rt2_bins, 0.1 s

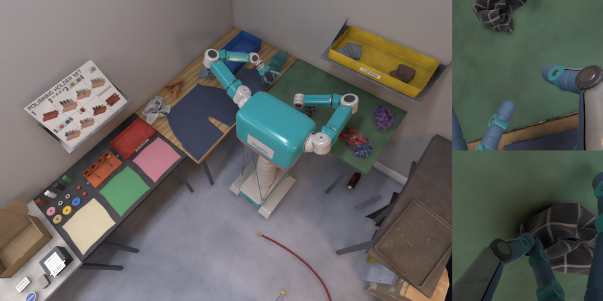R 346 -17 845, 30 -7 -95, 93 -22 30, 0, tips 0 0 123, 76 0 122, 0 7 128, -79 0 121. L 378 269 976, 18 -67 -72, -97 -26 0, 40, tips 0 26 123, 96 0 109, 0 -27 124, -90 0 114. Base. Camera -709 -375 2350, 30 35 -89, 65 -76 -8

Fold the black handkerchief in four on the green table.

0 128 128 130 128 128 128 255 128 128 128 128 128 128 128 128 128 128 128 128 128 128 128 128 128 128 174 128 128 128 128 128 128 128 128 128 128 128 128 128 128 128
